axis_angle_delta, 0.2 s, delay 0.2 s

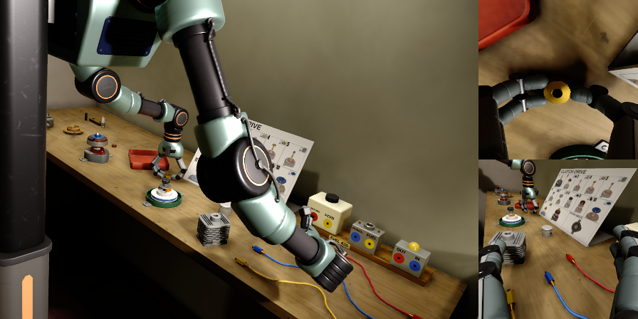R 406 -323 137, 49 87 -7, 87 -48 14, 126, tips 0 -75 146, 12 74 147, -12 74 147. L 521 229 2, 0 1 -100, 51 -86 0, 21, tips 0 20 128, 12 -18 130, -12 -18 130. Base. Camera -410 -789 599, 75 57 -33, 65 -75 17

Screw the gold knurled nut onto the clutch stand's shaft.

right position: 0.0 0.0 0.0; index: 0.0 0.0 0.0; middle: 0.0 0.0 0.0
left position: 0.1 0.0 1.4; gripper: 0.6; thumb: 0.0 -0.9 -0.3; index: 0.0 0.8 -0.3; middle: 0.0 0.9 -0.3
base: 0.0 0.0 0.0
